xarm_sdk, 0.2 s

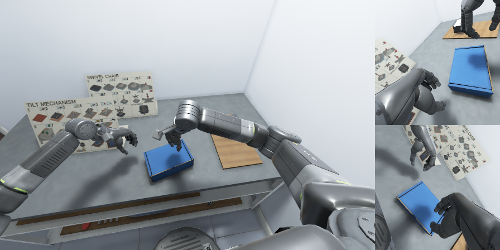R 430 -57 952, -19 -9 -98, 89 41 -21, 26, tips 15 28 124, 21 69 125, 4 69 125, -13 70 121, -28 73 109. L 510 146 902, -17 -12 -98, -74 67 4, 37, tips 15 -20 125, 21 -72 126, 4 -73 126, -12 -72 122, -28 -74 109. Base. Head -14 45. Camera 76 -18 1442, 68 -17 -71, -24 -97 0
right.set_servo_cartesian([429.6, -56.9, 952.4, -168.1, 0.1, 114.9])
right.set_gripper_position(230)
right.move_thumb(15.4, 28.0, 123.7)
right.move_index(20.7, 68.7, 125.0)
right.move_middle(4.2, 69.3, 125.1)
right.move_ring(-12.8, 70.3, 121.3)
right.move_little(-28.0, 72.7, 108.9)
left.set_servo_cartesian([510.4, 145.6, 901.7, 177.6, -11.6, -132.0])
left.set_gripper_position(329)
left.move_thumb(15.3, -20.2, 124.7)
left.move_index(20.8, -71.7, 125.7)
left.move_middle(4.2, -73.2, 125.7)
left.move_ring(-12.1, -72.5, 121.9)
left.move_little(-27.6, -73.8, 109.1)
base.move(0.0, 0.0, 0.0)
head.move(-14.0, 44.9)

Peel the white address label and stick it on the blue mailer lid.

right.set_servo_cartesian([436.1, -102.7, 984.6, -162.7, -0.5, 126.1])
right.set_gripper_position(270)
right.move_thumb(15.4, 24.1, 124.3)
right.move_index(20.6, 69.9, 124.9)
right.move_middle(4.3, 69.0, 125.1)
right.move_ring(-12.8, 70.7, 121.4)
right.move_little(-28.0, 72.5, 108.9)
left.set_servo_cartesian([482.5, 139.4, 921.7, 172.3, -6.6, -142.9])
left.set_gripper_position(289)
left.move_thumb(15.3, -22.0, 124.7)
left.move_index(20.8, -69.1, 125.7)
left.move_middle(4.2, -69.9, 125.7)
left.move_ring(-12.1, -70.0, 122.0)
left.move_little(-27.6, -71.9, 109.1)
base.move(-0.1, -0.2, 0.0)
